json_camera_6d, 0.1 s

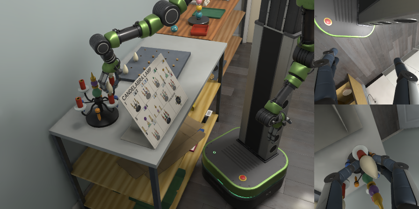R -230 -78 1402, -14 89 44, -71 22 -67, 27, tips 0 -23 145, 12 21 146, -12 21 146. L 671 144 1580, 40 57 72, 75 -66 11, 126, tips 0 75 145, 12 -74 147, -12 -74 147. Base. Camera 1810, -7 -78 -62
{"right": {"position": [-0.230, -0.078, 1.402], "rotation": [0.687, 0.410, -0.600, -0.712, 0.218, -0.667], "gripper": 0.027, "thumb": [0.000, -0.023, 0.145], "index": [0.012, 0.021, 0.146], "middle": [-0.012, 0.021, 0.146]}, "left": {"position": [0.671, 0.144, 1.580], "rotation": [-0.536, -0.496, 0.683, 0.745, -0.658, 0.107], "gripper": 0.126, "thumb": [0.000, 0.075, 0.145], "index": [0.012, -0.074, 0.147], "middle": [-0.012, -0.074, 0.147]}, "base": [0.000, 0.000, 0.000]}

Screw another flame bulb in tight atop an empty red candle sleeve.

{"right": {"position": [-0.229, -0.077, 1.401], "rotation": [0.122, 0.605, -0.787, -0.969, -0.100, -0.227], "gripper": 0.012, "thumb": [0.000, -0.007, 0.140], "index": [0.012, 0.011, 0.143], "middle": [-0.012, 0.010, 0.143]}, "left": {"position": [0.671, 0.144, 1.579], "rotation": [-0.536, -0.497, 0.683, 0.746, -0.658, 0.106], "gripper": 0.126, "thumb": [0.000, 0.075, 0.145], "index": [0.012, -0.074, 0.147], "middle": [-0.012, -0.074, 0.147]}, "base": [0.000, 0.000, 0.000]}
